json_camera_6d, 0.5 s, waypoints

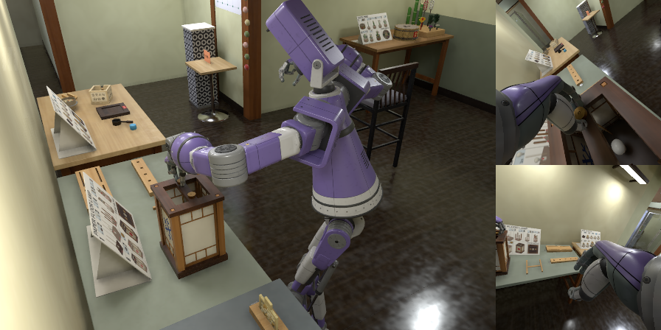R 184 -378 1825, -30 93 22, -95 -32 6, 38, tips 15 20 124, 23 73 126, 6 73 125, -10 40 66. L -241 55 1459, 2 87 50, 41 45 -79, 26, tips 14 -26 124, 24 -68 125, 6 -67 125, -10 -42 56. Base. Camera 1095, -2 -86 -51
{"right": {"position": [0.184, -0.378, 1.825], "rotation": [-0.127, 0.192, -0.973, -0.945, -0.321, 0.059], "gripper": 0.038, "thumb": [0.015, 0.020, 0.124], "index": [0.023, 0.073, 0.126], "middle": [0.006, 0.073, 0.125], "ring": [-0.010, 0.040, 0.066]}, "left": {"position": [-0.241, 0.055, 1.459], "rotation": [0.912, -0.220, 0.346, 0.410, 0.451, -0.793], "gripper": 0.026, "thumb": [0.014, -0.026, 0.124], "index": [0.024, -0.068, 0.125], "middle": [0.006, -0.067, 0.125], "ring": [-0.010, -0.042, 0.056]}, "base": [0.000, 0.000, 0.000]}

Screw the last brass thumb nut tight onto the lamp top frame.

{"right": {"position": [0.183, -0.378, 1.826], "rotation": [-0.127, 0.192, -0.973, -0.945, -0.321, 0.060], "gripper": 0.038, "thumb": [0.014, 0.020, 0.125], "index": [0.023, 0.073, 0.126], "middle": [0.006, 0.073, 0.125], "ring": [-0.010, 0.040, 0.066]}, "left": {"position": [-0.241, 0.055, 1.460], "rotation": [0.315, -0.486, 0.815, 0.949, 0.145, -0.280], "gripper": 0.030, "thumb": [0.015, -0.024, 0.124], "index": [0.024, -0.068, 0.125], "middle": [0.007, -0.069, 0.125], "ring": [-0.010, -0.040, 0.064]}, "base": [0.000, 0.000, 0.001]}
